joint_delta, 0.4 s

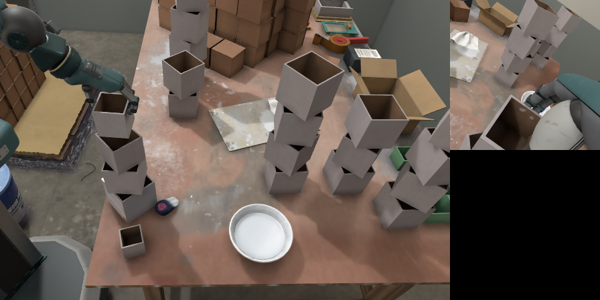R joints -39 -8 127 23 18, 386 291 1187, -10 15 -98, 91 41 -3, 66, tips 16 7 124, 21 87 125, 4 88 125. Torso joints 711. Base. Camera 831 -154 1709, -23 63 -74, 91 42 8

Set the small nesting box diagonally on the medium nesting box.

R502499501500498486t501532495i500479498m500488498 B500500500
